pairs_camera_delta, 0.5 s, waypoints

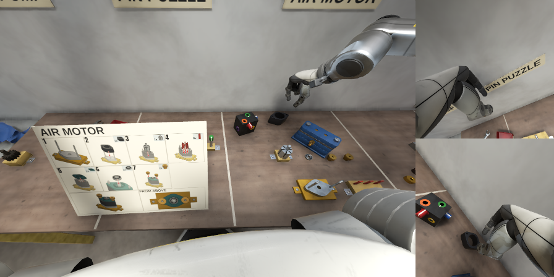R 338 -151 556, 15 57 81, -29 -75 59, 13, tips 15 31 134, 17 72 135, 7 47 80, -11 43 71. L -219 -408 242, 0 61 79, 15 78 -61, 13, tips 15 -30 134, 16 -71 135, 7 -47 80, -11 -44 71. Base. Head -9 52. Camera 1365, 1 -61 -79

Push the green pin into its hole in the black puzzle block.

R: position x=+8 y=+2 z=+1 rotation rx=+0.0 ry=-0.6 rz=+0.4 thumb thumb_x=+0 thumb_y=+0 thumb_z=+0 index index_x=+0 index_y=+0 index_z=+0 middle middle_x=+0 middle_y=+0 middle_z=+0 ring ring_x=+0 ring_y=+0 ring_z=+0 | L: position x=+11 y=+0 z=-2 rotation rx=+0.0 ry=-0.5 rz=+0.4 grip=+1 thumb thumb_x=+0 thumb_y=-1 thumb_z=+0 index index_x=+0 index_y=+0 index_z=+0 middle middle_x=+0 middle_y=+0 middle_z=+0 ring ring_x=-1 ring_y=+0 ring_z=+0 | base forward=-34 left=-100 turn_left=-12.4 | head pan=-0.1 tilt=-0.2
